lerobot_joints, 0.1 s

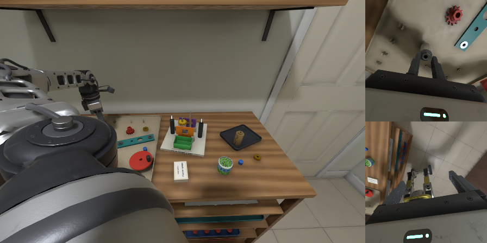R joints 138 45 -107 107 -53 98 -120, 361 -181 365, 0 0 -100, 0 -100 0, 110. L joints 76 112 -100 61 -73 73 -60, 102 739 91, 0 0 -100, -9 -100 0, 27. Torso joints 447. Base. Head 53 37. Camera 92 70 494, 48 64 -60, 80 -60 0
{"right_j1.pos": 137.9, "right_j2.pos": 44.8, "right_j3.pos": -107.0, "right_j4.pos": 107.4, "right_j5.pos": -53.2, "right_j6.pos": 97.7, "right_j7.pos": -120.0, "right_grip.pos": 100, "left_j1.pos": 76.1, "left_j2.pos": 112.5, "left_j3.pos": -100.3, "left_j4.pos": 61.2, "left_j5.pos": -73.4, "left_j6.pos": 72.8, "left_j7.pos": -59.7, "left_grip.pos": 25, "t1.pos": 447.1, "forward.pos": 0.0, "left.pos": 0.0, "turn_left.pos": 0.0, "pan.pos": 53.3, "tilt.pos": 37.1}

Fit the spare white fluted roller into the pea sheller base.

{"right_j1.pos": 137.9, "right_j2.pos": 44.8, "right_j3.pos": -107.0, "right_j4.pos": 107.4, "right_j5.pos": -53.2, "right_j6.pos": 97.7, "right_j7.pos": -120.0, "right_grip.pos": 100, "left_j1.pos": 76.5, "left_j2.pos": 112.0, "left_j3.pos": -102.2, "left_j4.pos": 60.8, "left_j5.pos": -72.5, "left_j6.pos": 71.4, "left_j7.pos": -60.0, "left_grip.pos": 25, "t1.pos": 447.1, "forward.pos": 0.0, "left.pos": 0.0, "turn_left.pos": 0.0, "pan.pos": 53.2, "tilt.pos": 37.1}
